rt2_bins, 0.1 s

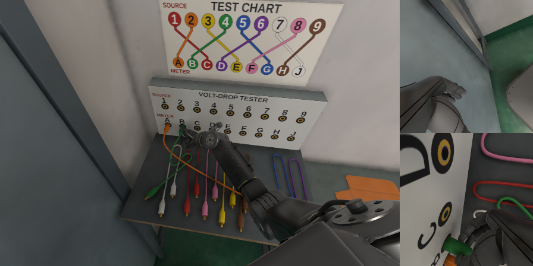R 665 -214 975, 91 41 8, 6 7 -100, 17, tips 10 25 104, 21 54 105, 5 55 106, -8 37 46, -18 36 43. L 123 222 793, -34 7 -94, -94 4 34, 81, tips 13 10 103, 18 -89 104, 3 -90 105, -11 -90 102, -24 -88 86. Base. Head -26 47. Camera 124 -35 1573, 61 -30 -73, -43 -90 0

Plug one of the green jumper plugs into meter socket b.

0 128 128 128 128 128 128 172 128 124 128 128 132 128 128 132 128 128 127 129 128 127 129 128 128 128 128 128 128 0 128 128 128 128 128 128 128 128 128 128 128 128 128 128 128 128 128 128 128 128
